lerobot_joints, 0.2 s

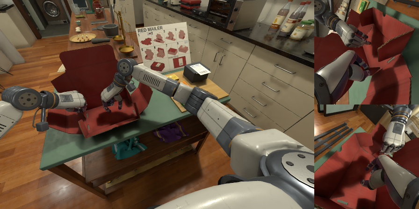R joints 64 19 -57 75 85 -78 -45, 590 -11 821, 0 0 -100, 0 100 0, 20, tips 14 23 125, 14 72 126, 7 43 74, -9 40 66, -21 39 60. L joints 62 41 -59 93 79 -59 -50, 626 130 838, 41 3 -91, -10 100 -1, 0, tips 14 -40 124, 17 -51 125, 6 -45 63, -10 -43 56, -22 -42 51. Torso joints 575. Base. Camera 122 -33 1287, 63 -28 -72, -40 -91 0
{"right_j1.pos": 64.4, "right_j2.pos": 19.0, "right_j3.pos": -56.7, "right_j4.pos": 74.5, "right_j5.pos": 85.3, "right_j6.pos": -78.2, "right_j7.pos": -45.0, "right_grip.pos": 20, "right_thumb_x.pos": 13.9, "right_thumb_y.pos": 23.1, "right_thumb_z.pos": 125.2, "right_index_x.pos": 14.0, "right_index_y.pos": 71.9, "right_index_z.pos": 126.3, "right_middle_x.pos": 6.6, "right_middle_y.pos": 43.4, "right_middle_z.pos": 74.1, "right_ring_x.pos": -9.5, "right_ring_y.pos": 40.1, "right_ring_z.pos": 65.6, "right_little_x.pos": -21.3, "right_little_y.pos": 38.9, "right_little_z.pos": 59.6, "left_j1.pos": 62.4, "left_j2.pos": 41.1, "left_j3.pos": -59.4, "left_j4.pos": 93.1, "left_j5.pos": 79.2, "left_j6.pos": -59.0, "left_j7.pos": -49.9, "left_grip.pos": 0, "left_thumb_x.pos": 14.5, "left_thumb_y.pos": -40.2, "left_thumb_z.pos": 123.6, "left_index_x.pos": 16.7, "left_index_y.pos": -51.0, "left_index_z.pos": 125.4, "left_middle_x.pos": 6.2, "left_middle_y.pos": -44.7, "left_middle_z.pos": 62.8, "left_ring_x.pos": -10.4, "left_ring_y.pos": -42.6, "left_ring_z.pos": 55.5, "left_little_x.pos": -22.2, "left_little_y.pos": -42.1, "left_little_z.pos": 50.7, "t1.pos": 575.0, "forward.pos": 0.0, "left.pos": 0.0, "turn_left.pos": 0.0}

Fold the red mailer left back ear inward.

{"right_j1.pos": 68.8, "right_j2.pos": 18.7, "right_j3.pos": -54.8, "right_j4.pos": 75.3, "right_j5.pos": 87.1, "right_j6.pos": -82.5, "right_j7.pos": -41.8, "right_grip.pos": 16, "right_thumb_x.pos": 14.9, "right_thumb_y.pos": 26.1, "right_thumb_z.pos": 124.2, "right_index_x.pos": 14.9, "right_index_y.pos": 67.9, "right_index_z.pos": 125.3, "right_middle_x.pos": 6.5, "right_middle_y.pos": 43.4, "right_middle_z.pos": 73.7, "right_ring_x.pos": -9.5, "right_ring_y.pos": 40.1, "right_ring_z.pos": 65.7, "right_little_x.pos": -21.1, "right_little_y.pos": 39.1, "right_little_z.pos": 59.5, "left_j1.pos": 62.2, "left_j2.pos": 40.6, "left_j3.pos": -59.8, "left_j4.pos": 91.7, "left_j5.pos": 79.4, "left_j6.pos": -59.1, "left_j7.pos": -50.8, "left_grip.pos": 0, "left_thumb_x.pos": 21.0, "left_thumb_y.pos": -77.1, "left_thumb_z.pos": 102.3, "left_index_x.pos": 25.5, "left_index_y.pos": -13.8, "left_index_z.pos": 100.7, "left_middle_x.pos": 6.2, "left_middle_y.pos": -44.7, "left_middle_z.pos": 62.8, "left_ring_x.pos": -10.6, "left_ring_y.pos": -42.8, "left_ring_z.pos": 55.2, "left_little_x.pos": -21.5, "left_little_y.pos": -41.3, "left_little_z.pos": 50.6, "t1.pos": 574.9, "forward.pos": 0.0, "left.pos": 0.1, "turn_left.pos": 0.0}
